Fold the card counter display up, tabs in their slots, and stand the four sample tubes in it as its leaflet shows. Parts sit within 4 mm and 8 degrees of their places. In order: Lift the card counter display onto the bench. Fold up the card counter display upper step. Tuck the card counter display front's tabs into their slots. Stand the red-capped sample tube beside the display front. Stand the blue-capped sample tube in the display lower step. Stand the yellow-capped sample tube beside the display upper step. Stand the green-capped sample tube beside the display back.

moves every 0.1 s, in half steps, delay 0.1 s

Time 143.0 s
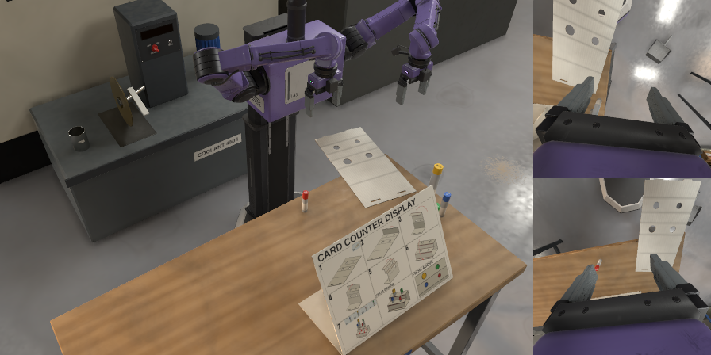C544 R544737575500600500584500554094e461688563 L622750606500600500584500554094e642699687

hold
R500494500 L500494500
R500480500e500482500 L500480500e500482500
R500462500e500464500 L500462500e500464500
R500446500e500448500 L500446500e500448500
R500442500e500442500 L500440500e500442500
R500446500e500444500 L500446500e500444500
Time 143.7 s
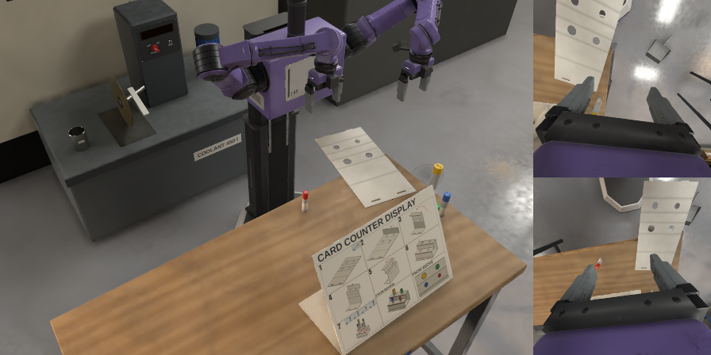C544 R544731575500600500584500554094e461682563 L622744606500600500584500554094e642692687

R500462500e500458498 L500462500e502458500
hold
hold
R500498500
hold
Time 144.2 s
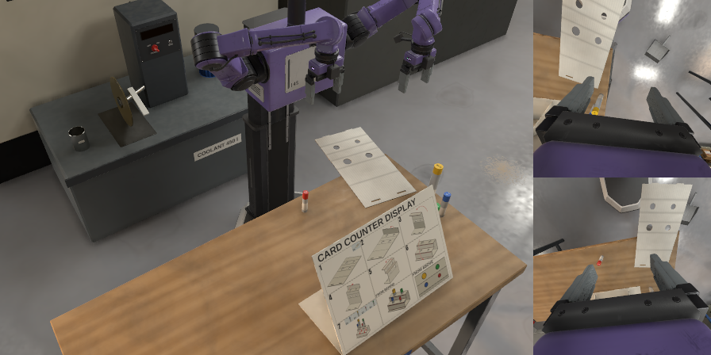C544 R544725575500600500584500554094e461676563 L622738606500600500584500554094e642687687

hold
R505498487501512496500 L506516467484502500486
R511500472500524494500 L515534434469506499500
R515500458500534492500 L515548407455510497500
R516500452500538492500 L511552398452514494500
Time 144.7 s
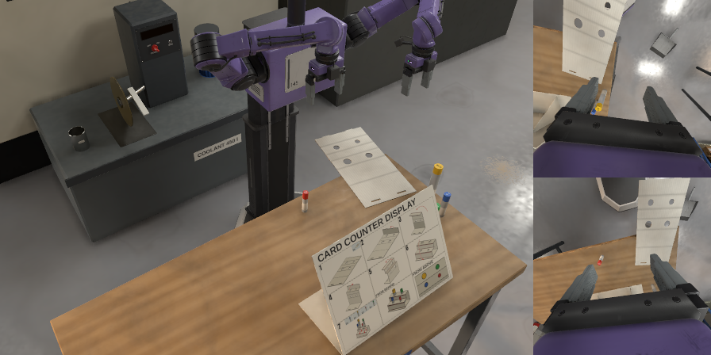C544 R545725572503600500589498545094e461677562 L624742598501599488586505551080e644690686

R516500452502540490500 L500552401451516492500
R516498452502540490500 L488548406452518488500
R514498452502540490500 L477544412452522488500
R514498452500540490500 L470540416452524486500
R515500450500538490500 L462538422454526486500
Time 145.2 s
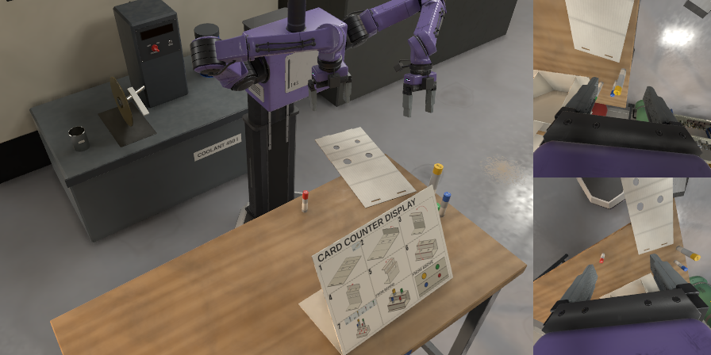C544 R548725562509600500598491519094e460679561 L622751580504590458592513537080e647696682

R515500450502538490500 L456536429456528487500
R515500450502540490500 L448534435458532485500
R513500450502540490500 L445532441458534485500
R513498448502540492500 L441532446461534484500
R513498448502540492500 L440530452462534486500
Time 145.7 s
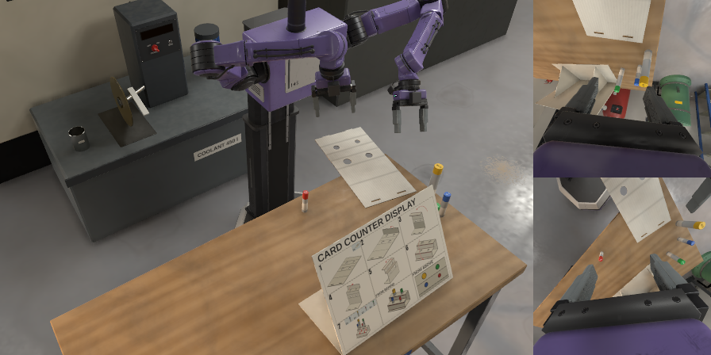C544 R551725552515599498599485492094e460681559 L613758566502575433599510514080e649699677

R513498448502538492500 L438530458463536484500
R513500448502540490500 L435530463465538485500
R511500447504540491500 L434530469467540485500
R511500447504540491500 L435530473467542485500e513558474
R511500447504538491500 L436530476468542486500e514564479
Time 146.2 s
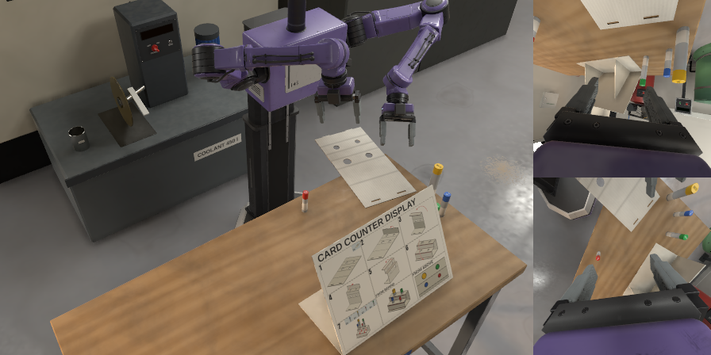C544 R554724542520598496592480465094e461682558 L601764559489558419599500487080e650706670

R511500447502538490500 L439530481468542486500
R513500448502538490500 L440530485470542486500
R511500449504540493500 L440528491472544487500
R511500449504540493500 L441530496475544485500
R509500449504540493500 L444530500475546485500
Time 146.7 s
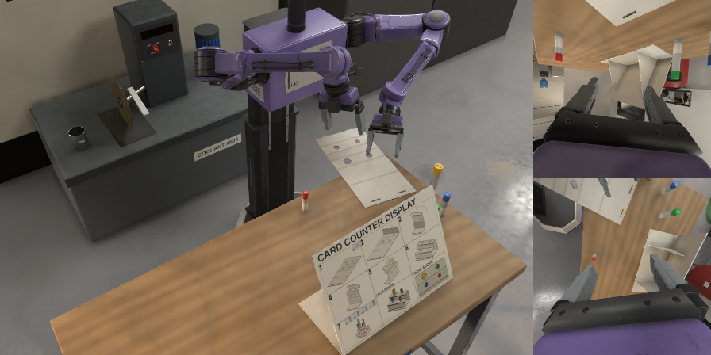C544 R556725531524597493578477442094e462683557 L589770556470543415591486461080e652718666

R509500447504540491500 L447530505477546486500
R509500447504540491500 L451530508479546486500
R511500447504538491500 L451530513481546487500
R509500449504538491500 L455530514481546485500
R509500449504538491500 L456530518483548485500
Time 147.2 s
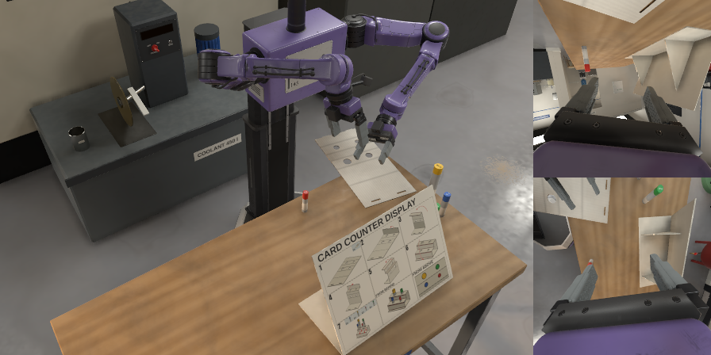C544 R558725522527596490560475424094e464684555 L580775557450536421575471440080e652726665

R509502449504540491500 L460528519485548486500
R509502449504540491500 L463528524487548484500
R509502449504540491500 L468528527489548485500
R509502449504540491500 L474528531489550485500
R508502451504538491500 L475528533491550485500e491492469
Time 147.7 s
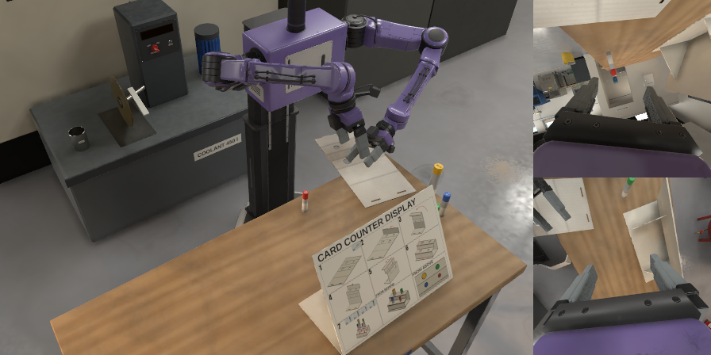C544 R560725511529594485533475409094e468686554 L572782561428535440545457422080e651730661

R508502451504538491500 L479528534494550484500e490488467
R508502451504538491500 L481526534494548484500e490486467
R508502451504540491500 L484526537496548483500
R508504451504540491500 L488526538498550483500
R510502453504540491500 L494524540501550482500
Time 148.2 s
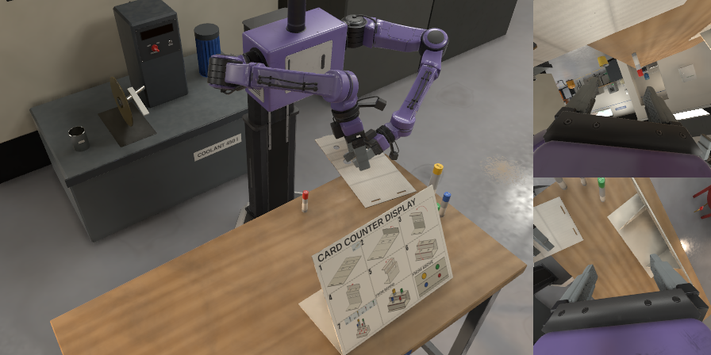C544 R561725501530593480506478403094e472687552 L568787569416542465512450414080e650727655

R510504453504538491500 L498524541501550482500
R510504453504538491500 L500524541503548480500
R507504454505538489500 L502522542503548480500
R509504455505540489500 L505522545505548481500
R507504456503540488500 L510518544505548479500
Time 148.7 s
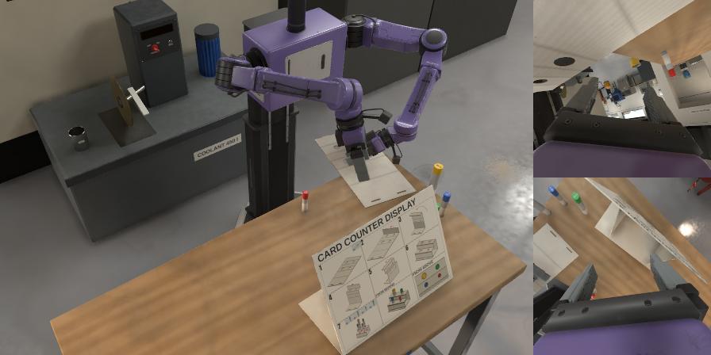C544 R563726492531592476481481404094e477688551 L568791576415552491480452415080e647724649

R509504457502540490500 L512518544507548479500
R509504457502538490500 L514518543510548478500
R508504459504538491500 L516516543512546478500
R510506459505538489500 L520516542512546476500
R510506461505540489500 L523514541512546476500
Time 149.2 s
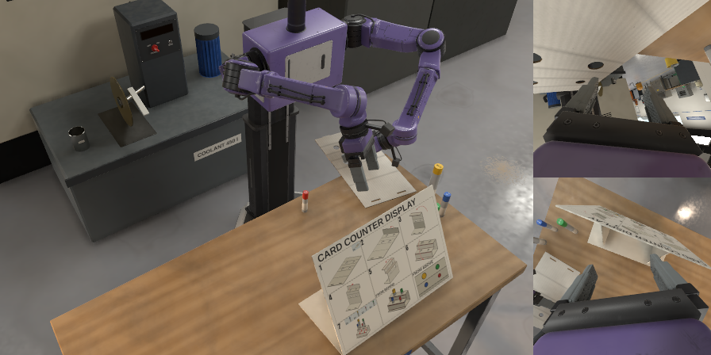C544 R565727483530591470452487413094e483691550 L571795585427564523444463426080e641719640

R510506461503540488500 L525514541514546477500
R509506463502538490500 L527512542515544475500
R509506463502538490500 L527510540515544475500
R509506465503538488500 L529510540517542473500
R511508466503540488500 L530508536517542473500
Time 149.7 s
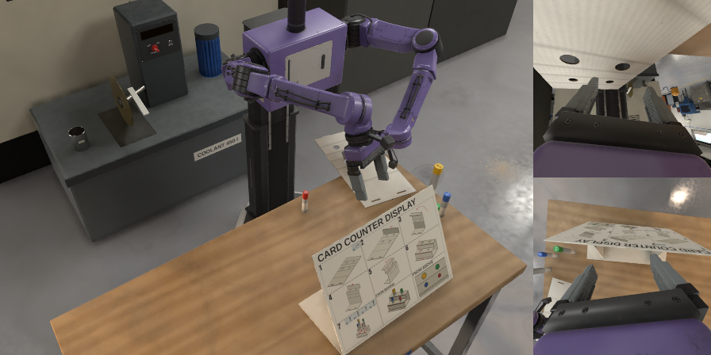C544 R567729476528590466432493427094e489693550 L576798593447571547421479442080e636716633

R511508466501540488500 L532508537519542474500
R510508469500536490500 L531506533519540474500
R507506479500526492500 L525504525513528481500
hold
R503500497500506498500 L504500507503506495500
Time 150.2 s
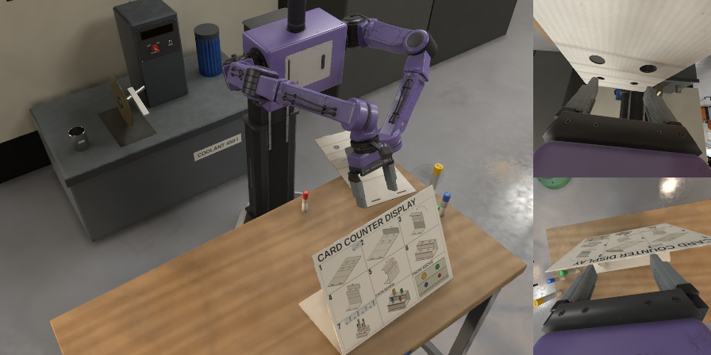C544 R568730470525588461416500446094e496696550 L582799599473571565407499463080e627712625

hold
hold
R500500500
L500512500
L500532500
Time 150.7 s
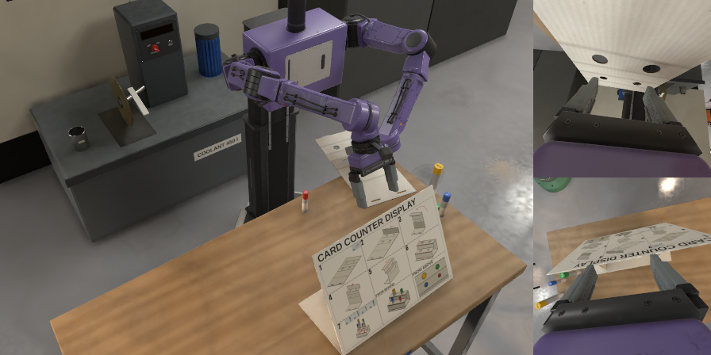C544 R569730470525588460416500446094e497696550 L582799600475571566407500464080e627712625

L500544500
L502544500
L502534500
L500526500
L500518500
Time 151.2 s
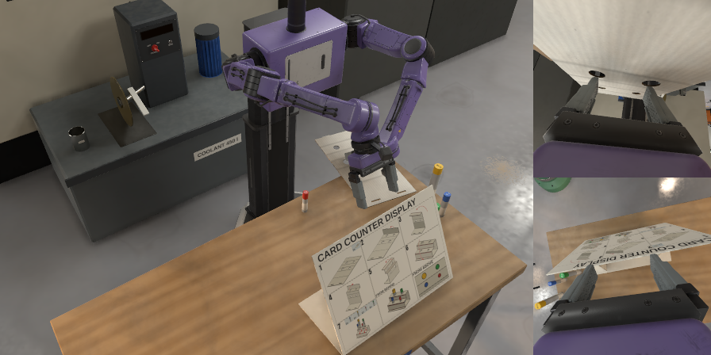C544 R569730470525588460416500446094e496696550 L582807600475570566407500464080e626717623

hold
hold
hold
L500500500500500500460
L500500500500500500460
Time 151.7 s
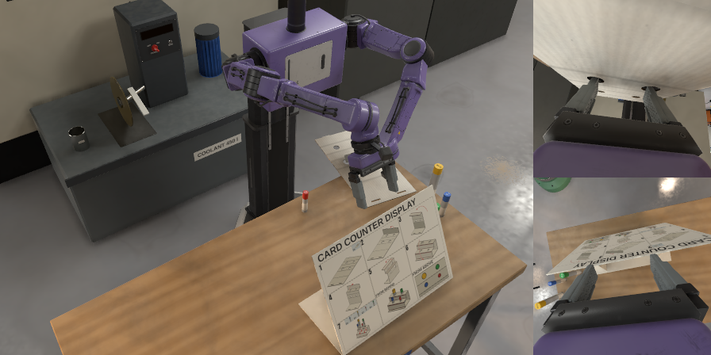C544 R569730470525588460416500446094e496696550 L582808600475571566407500464071e626718623

L500498500500500500460
L500500500500500500460
L500500500500500500469
hold
R500502502494496499460 L500490502
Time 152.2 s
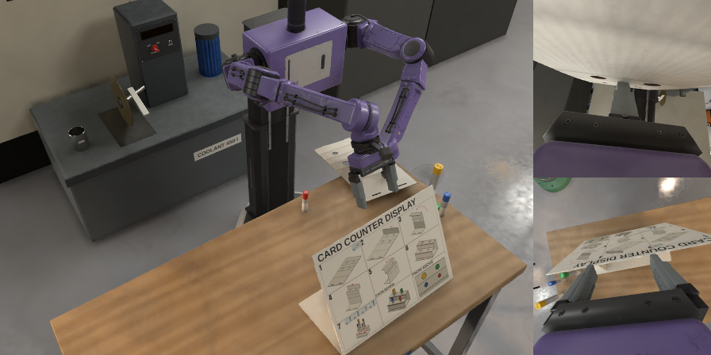C544 R569730470525588460416500446094e496696550 L582808599475571566407500464000e626718623

R502504509481486493460 L500474502
R504508516471476491460 L500454500
R505508522464470487489e397482493 L499438498
R506508526462468486500e402490496 L497426495
R507510529460468486500 L499420496
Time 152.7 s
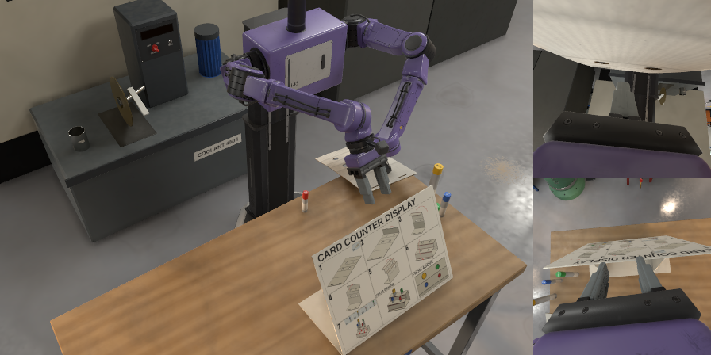C544 R569731472536578449424494436050e481693549 L582799599475571566407500464000e626712625

R509510531460468486500 L500418494
R509510531460468488500 L501418494
R508510533462468488500 L500416494
R507510537461468490500 L499416496
R506510533467474492500 L499430496
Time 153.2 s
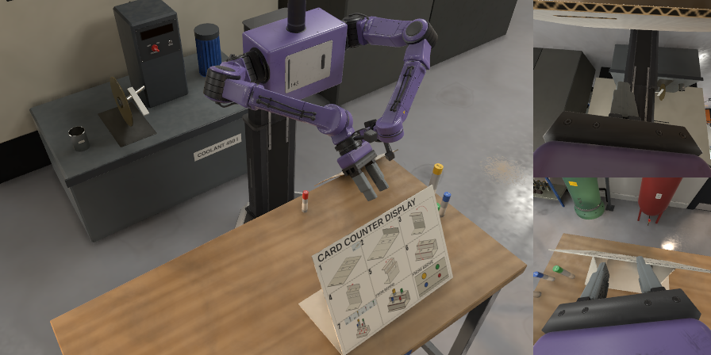C544 R571733478554559440438480424050e466695549 L582783598475571566407500464000e626702628

R504506524479482495500 L500456498
hold
hold
hold
hold
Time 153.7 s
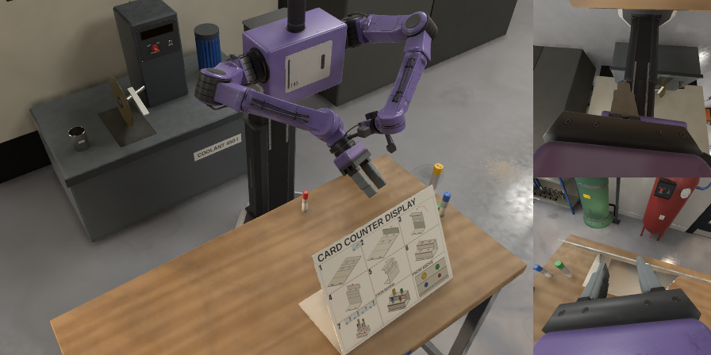C544 R571734481560552439444474422050e462696549 L582777598475571566407500464000e626699629

hold
hold
R487490501493494504480 L500504515491514502540
R473480501483488508500 L501510527485526502540
R456470503476484513500 L504520540479538503529e527498525
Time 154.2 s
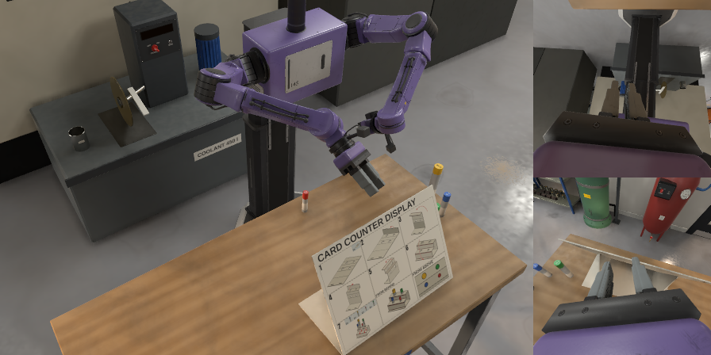C544 R570733481560551439446470421030e461696549 L582778599478572565405499469040e627698630

R445468505474482514500 L507528547477540502500
R439468505473482516500 L510538550475542502500
R437472503473484516500 L516548551475542502500
R440472501471484515500 L522558553475542502500
R442472502469486515500 L523566555475542502500
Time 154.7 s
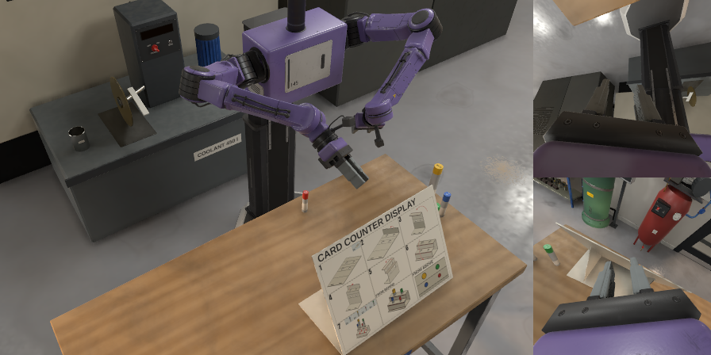C544 R560728482562547437458453423030e451696552 L584785608493582557400495495045e632699635

R444470502469486515500 L527574556473540499500
R448470503469488515500 L529582559473540499500
R454470503469490515500 L529590559473540499500
R460470502469490515500 L530598561473542499500e539552534
R467468502467492515500 L529604559473542499500e539560534
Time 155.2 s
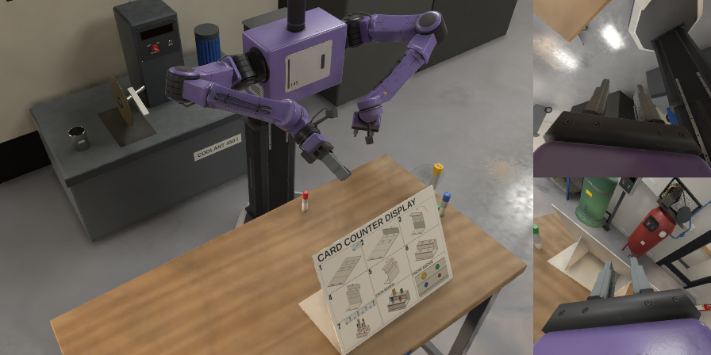C544 R548721482564539433471432433030e439700558 L590803621508591540403497526045e641707642

R473468501467492515500 L529610559472540497500e533568531
R479466503468492513500 L527614558472540497500e528570528
R483466502468492513500 L523618555470538495500e523574522
R489464501468494513500 L518618552468538494500e518582519
R493464502466494512500e495502505 L511620548468538494500e509590513
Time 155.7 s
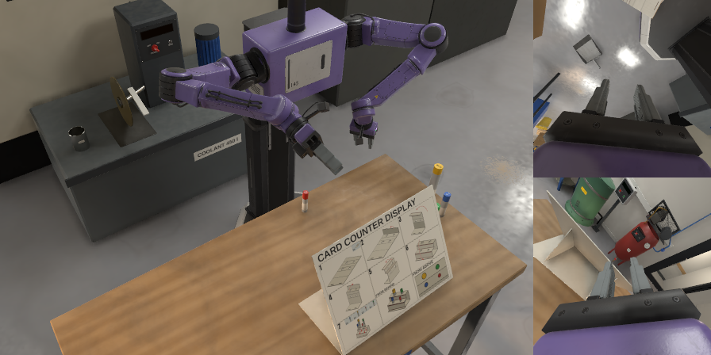C544 R544715483564530430481417447030e434702560 L595823631518596522413505549045e646718647

R499462504466494512500e493504504 L499618543467538492500e499598504
R503464505466494512500 L489616536467536492500e489604493
R505462505466496512500 L473608526464534489500e473616483
R505464503467496510500 L455598514462530486500e457626475
R507464504465496510500 L430584499461524484500e436636467
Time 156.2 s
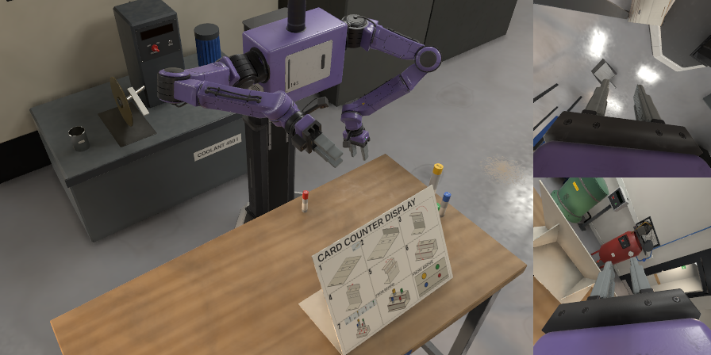C544 R544707483565518426491405469030e433702561 L593848639526596492430525567045e643742646

R507464504465496510500 L407568483459518482500e416644466
R507464504465498510500 L389550464458510479500e398644472
R505464505467498510500 L382538454460502480500e385640483
R500456506469498509500 L388542451466494481500e382624493
R494452507473498508500 L405552458473492485500e388602501
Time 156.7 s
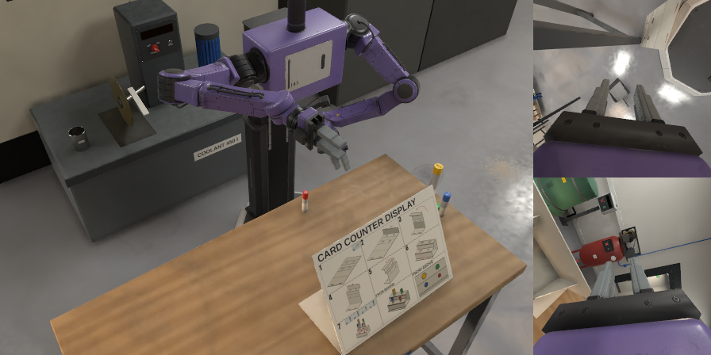C544 R545701484566506425497401490030e433703561 L575859634536588468439548563045e629765641

R494460507 L437544470482492491500
L465526483
hold
R502498500498500500500
hold
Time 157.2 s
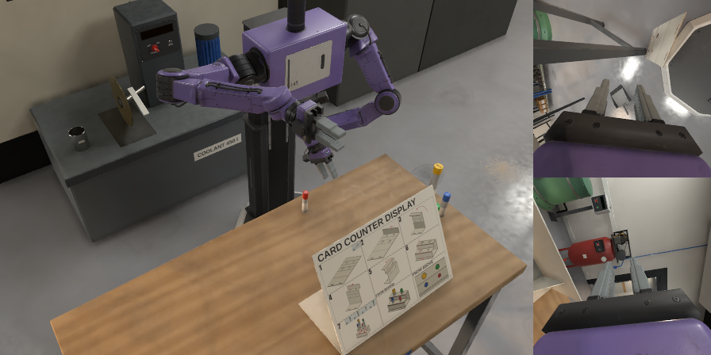C544 R545695485566500425500400500030e432703561 L565865630542582461439557555045e614778641

L500500498
hold
hold
R500502500 L500502500
R500508500e500508500 L500508500e500508500
R500516500e500518500 L500518500e500518500
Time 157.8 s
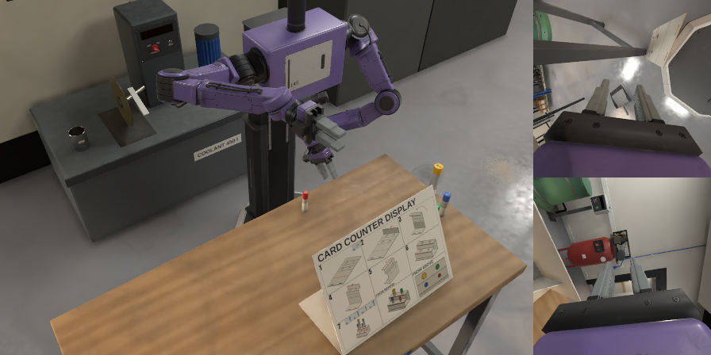C544 R545695485566500425500400500030e432703561 L565865629542582461439557555045e614778641

R500528500e500530500 L500530500e500532500
R500540500e500540500 L500540500e500542500
R500552500e500550500 L500550500e498550500
R500562500e498558500 L500560500e496556499
R500568500e498562500 L500568500e494560499
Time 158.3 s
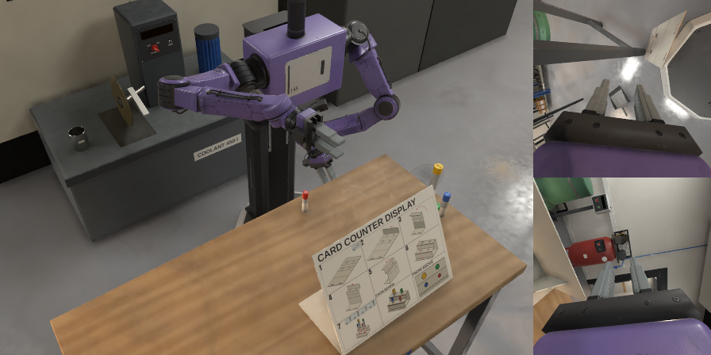C544 R544704485566500425500400500030e432711561 L565873629542582461439557555045e614786641

R500568500e498562500 L500568500e494560499
R500560500e500558500 L500560500e498558500
R500556500e500556500 L500556500e500556500
R500554500e500556500 L502556500e500556500
R500556500e500558500 L502558500e500556500
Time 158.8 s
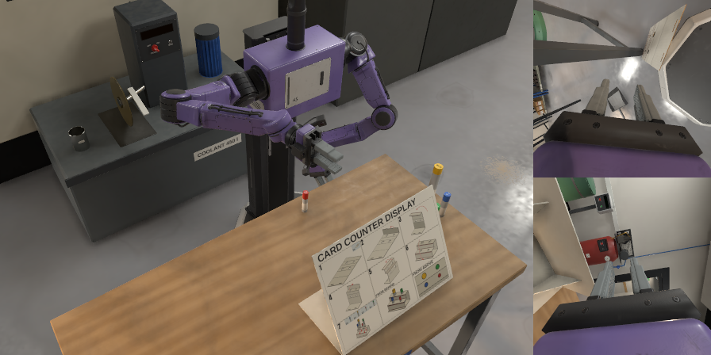C544 R544716485566500425500400500030e432723561 L565886629542582461439557555045e613798641

R500556500e500556500 L500556500e500556500
R500554500e500556500 L500554500e500556500
R500556500e500556500 L500554500e500556500
R501554502e500556500 L500554500e500556500
R502558500e500556500 L500558500e498558500
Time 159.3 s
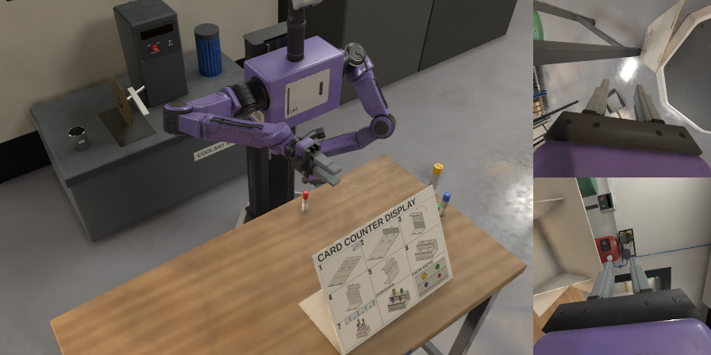C544 R544727485566500425500400500030e432734561 L565897629542582461439557555045e613809641

R500556500e500556500 L500556500e500558500
R500558500e500558500 L500558500e500558500
R500558500e500558500 L500558500e500558500
R500556502e500558500 L500556500e500558500
R500556500e500558500 L500556500e500558500
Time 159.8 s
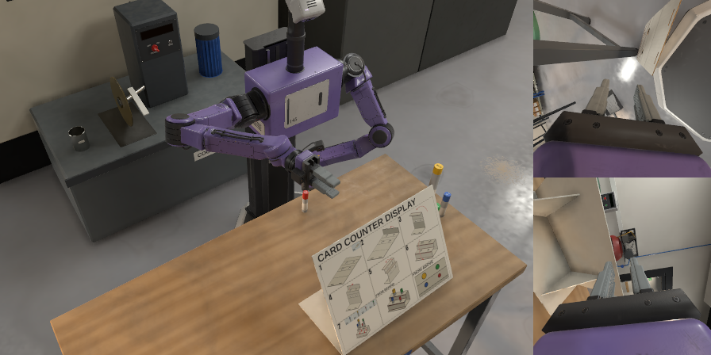C544 R544739485566500425500400500030e432746561 L565909629542582461439557555045e613820641

R500554500e500556500 L500556502e500558500
R500558500e500558500 L500558500e498558500
R500556500e500556500 L500556500e500558500
R500560500e500558500 L500558500e498558500
R500556500e500558500 L500556500e500558500
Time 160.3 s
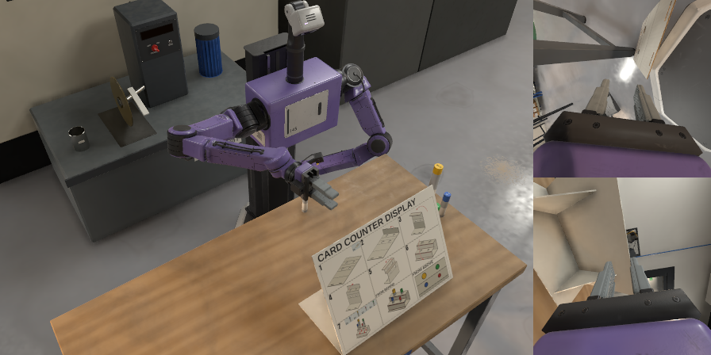C544 R544750485566500425500400500030e432757561 L565920629542582461439557555045e613832641

R502558500e500558500 L500558500e500558500
R500556500e500558500 L500558500e500558500
R500554500e500556500 L500554500e502558500
R500546500e501552502 L500546500e506556501
R500534502e501542502 L500534500e506546501
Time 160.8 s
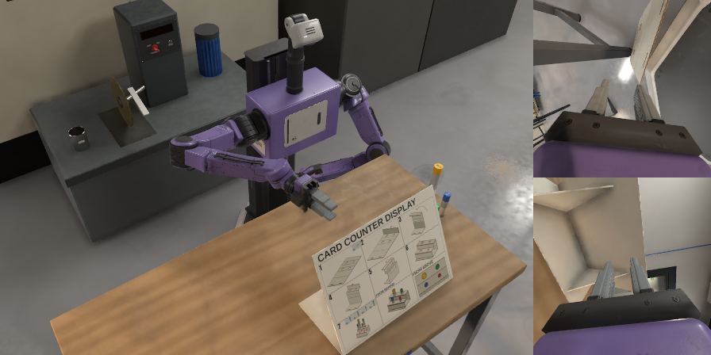C544 R544761485566500425500400500030e432768561 L565931629542582461439557555045e614843641

R501522502e500528500 L500522500e504530501
hold
hold
hold
hold
L489524501505500497500
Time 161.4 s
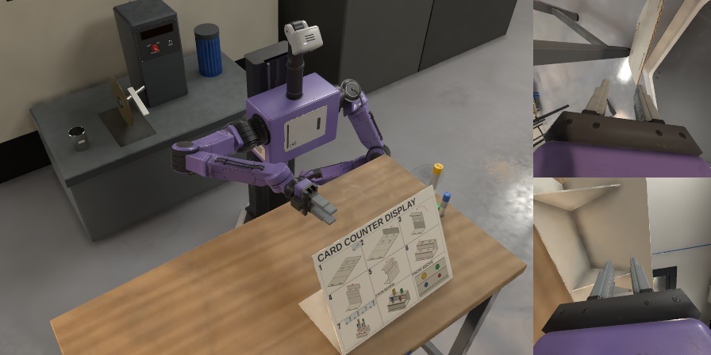C544 R544764485566500425500400500030e432772561 L565933629542582461439557555045e614847641

L480544499508498494500
L476560496508498492500e446530501
L481564493508498494500e448528503
L495562488e460520502
R500500500 L508560484504500499500e472510497
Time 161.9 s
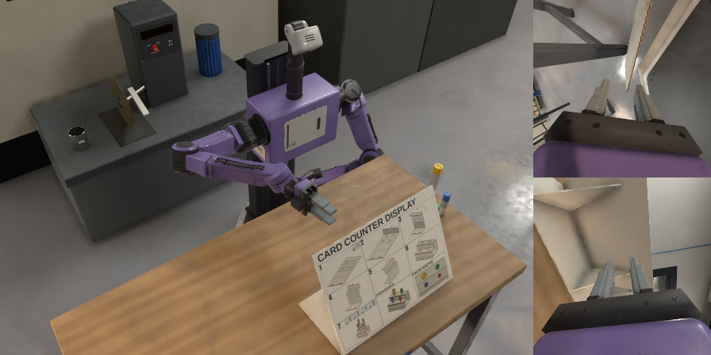C544 R544764485566500425500400500030e432772561 L562943629546582465441557557045e605851641

L517558480e480506497
L522554479
L517538484
hold
L503508497
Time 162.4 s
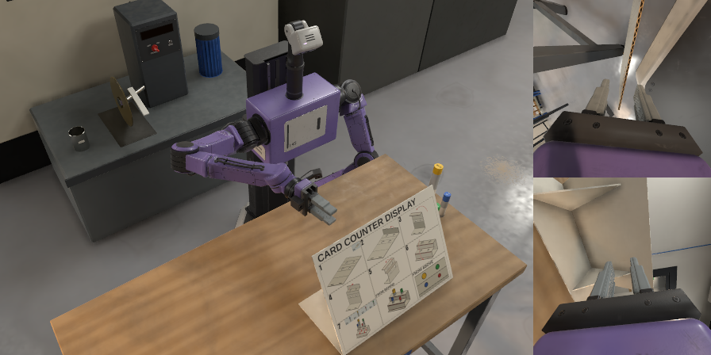C544 R544764485566500425500400500030e432772561 L565953625546582466441557558045e602852641

L502502499500500500460
L502502500500500500460
L500500500500500500460
L500500500500500500485
hold
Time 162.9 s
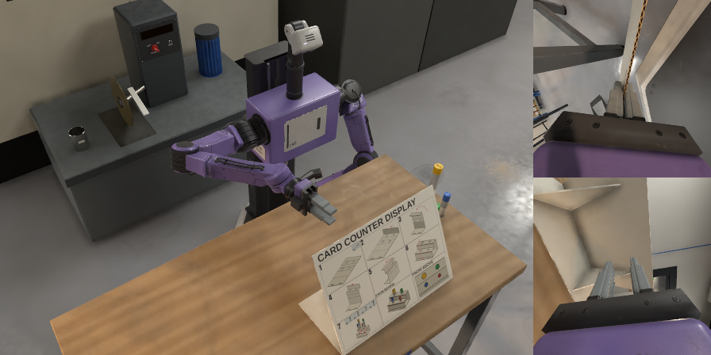C544 R544764485566500425500400500030e432772561 L565953625546582466441557558007e602852640

hold
L500498502
L495482505
L489464512
L481434518e526492502
L475412525e532492506
L470396530e532494510
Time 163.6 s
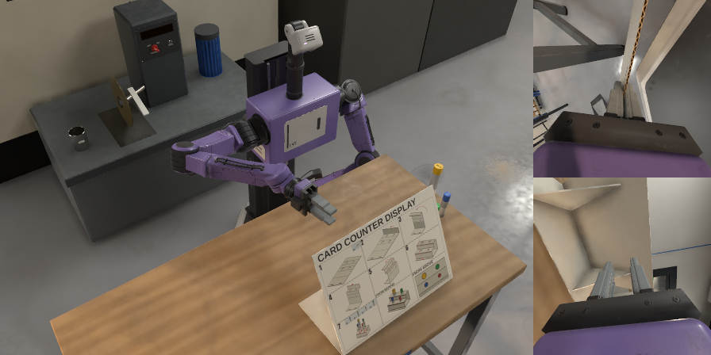C544 R544764485566500425500400500030e432772561 L563947627546582467441556558007e606851640

L470396530e526496513
L479422519
hold
L497482503
hold
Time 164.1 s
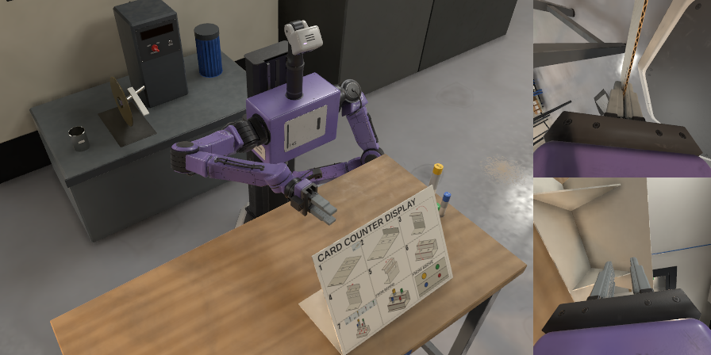C544 R544764485566500425500400500030e432772561 L559931631546582467441556558007e609850642

L500498502
hold
R500498500 L500498500
R500492500e500492500 L500492500e500494500
R500482500e500482500 L500482500e500484500
R500470500e500470500 L500470500e500470500
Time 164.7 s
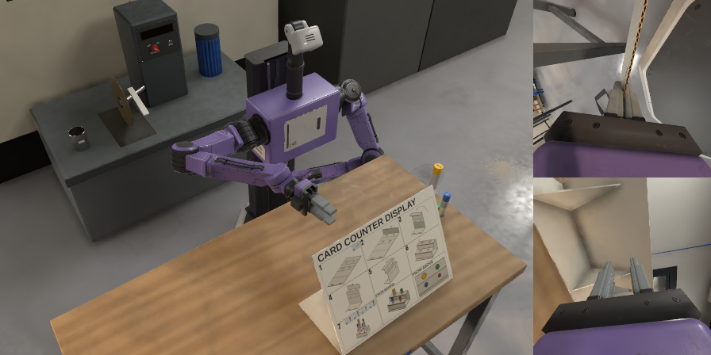C544 R544763485566500425500400500030e432771561 L559930631546582467441556558007e609849642

R500458502e500458500 L500460500e500458500
R500448500e500448500 L500448500e500450500
R500438500e500442502 L500438500e502444500
R500432500e501438502 L500432500e504442499
R500434502e501440502 L500434500e504442501
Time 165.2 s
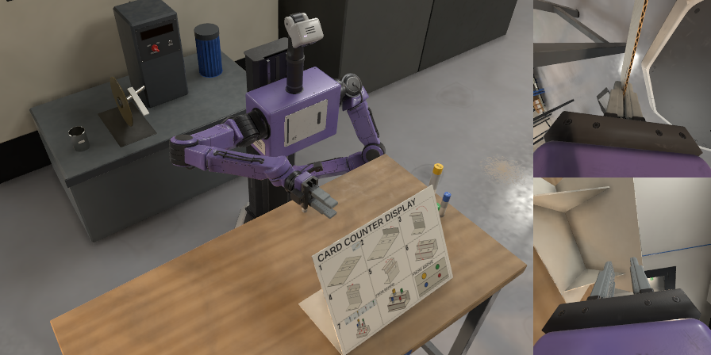C544 R544754485566500425500400500030e432761561 L559921631546582467441556558007e610840642

R500440502e500442500 L500440500e502444500
R500444500e500444500 L500444500e500444500
R500444500e500444500 L500444500e500444500
R500446500e500444500 L500446500e498444500
R502444500e500444500 L500444500e500444500
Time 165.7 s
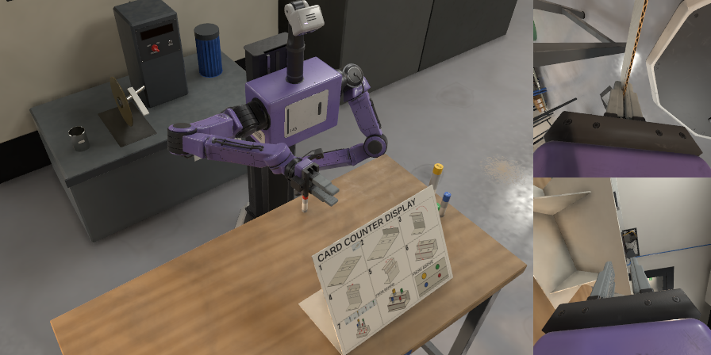C544 R544743485566500425500400500030e432752562 L559910631546582467441556558007e610831642

R502446500e500444500 L500444500e500444500
R500446500e500446500 L500446500e500444500
R500444500e500444500 L500444500e500444500
R500444500e500444500 L500444500e500444500
R500442500e500444500 L500442500e500444500
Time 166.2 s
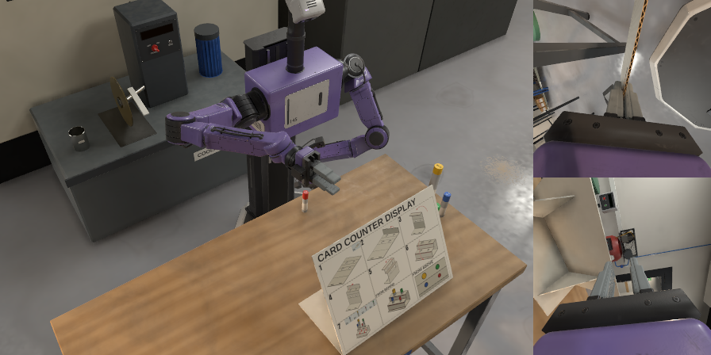C544 R544732485566500425500400500030e432741561 L559899631546582467441556558007e610820642

R500444500e500444500 L500444500e500444500
R500444500e500446500 L500446500e500444500
R500444500e500444500 L500444500e500444500
R500442502e500444500 L500442500e500444500
R500442502e500444500 L500442500e500444500
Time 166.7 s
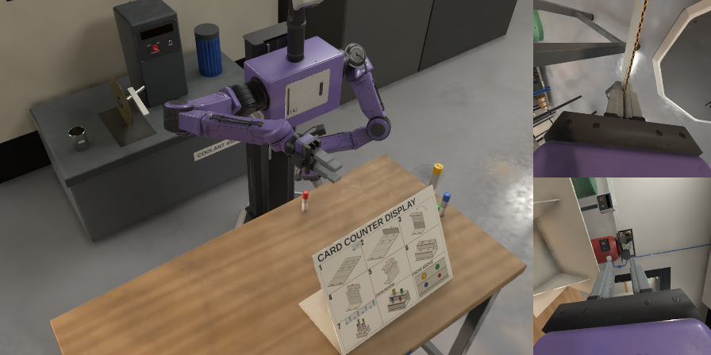C544 R544720485566500425500400500030e432727561 L559887631546582467441556558007e610806642

R500444502e500444500 L500444500e500444500
R500446500e500444500 L500446500e500444502
R500446500e500444500 L500444500e500444502
R500442500e500442500 L500442500e500444500
R500444500e500444500 L500444500e500444500
